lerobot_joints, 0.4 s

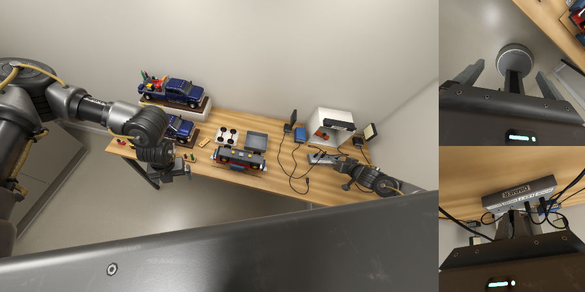R joints -18 62 -21 80 1 -10 -105, 411 -646 71, 70 -15 -70, 25 97 4, 11. L joints 88 15 -113 125 -71 -15 -162, 365 127 226, 0 0 -100, 0 -100 0, 110. Torso joints 930. Base. Camera 119 -10 812, 53 -8 -85, -14 -99 0
{"right_j1.pos": -18.2, "right_j2.pos": 62.0, "right_j3.pos": -20.6, "right_j4.pos": 79.9, "right_j5.pos": 0.7, "right_j6.pos": -9.5, "right_j7.pos": -104.6, "right_grip.pos": 10, "left_j1.pos": 88.0, "left_j2.pos": 15.4, "left_j3.pos": -113.5, "left_j4.pos": 125.2, "left_j5.pos": -71.1, "left_j6.pos": -15.2, "left_j7.pos": -162.3, "left_grip.pos": 100, "t1.pos": 930.4, "forward.pos": 0.0, "left.pos": 0.0, "turn_left.pos": 0.0}

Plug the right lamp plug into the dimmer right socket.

{"right_j1.pos": -9.6, "right_j2.pos": 59.7, "right_j3.pos": -23.7, "right_j4.pos": 73.7, "right_j5.pos": -3.2, "right_j6.pos": -8.2, "right_j7.pos": -109.5, "right_grip.pos": 0, "left_j1.pos": 88.0, "left_j2.pos": 15.4, "left_j3.pos": -113.5, "left_j4.pos": 125.3, "left_j5.pos": -71.1, "left_j6.pos": -15.3, "left_j7.pos": -162.2, "left_grip.pos": 100, "t1.pos": 930.4, "forward.pos": 0.1, "left.pos": 0.0, "turn_left.pos": 0.0}
